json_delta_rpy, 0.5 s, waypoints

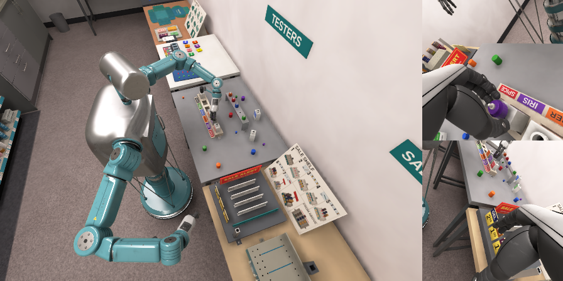R 280 -484 188, 0 0 -100, 51 86 0, 96, tips 15 -12 123, 21 106 124, 4 106 125. L 459 233 99, -1 1 -100, 18 98 1, 35, tips 15 -22 124, 24 -72 125, 7 -72 125. Base. Camera 380 -660 1114, 3 56 -83, 100 -9 -2

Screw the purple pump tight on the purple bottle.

{"right": {"position": {"x": 0.0, "y": 0.1, "z": 0.1}, "rotation": {"roll": 0.0, "pitch": 0.0, "yaw": -0.1}}, "left": {"position": {"x": -0.6, "y": 0.1, "z": 1.3}, "rotation": {"roll": -0.2, "pitch": -0.3, "yaw": 46.5}, "thumb": {"thumb_x": 0.1, "thumb_y": 0.4, "thumb_z": 0.0}, "index": {"index_x": 0.0, "index_y": -0.1, "index_z": 0.0}, "middle": {"middle_x": 0.0, "middle_y": -0.1, "middle_z": 0.0}}}
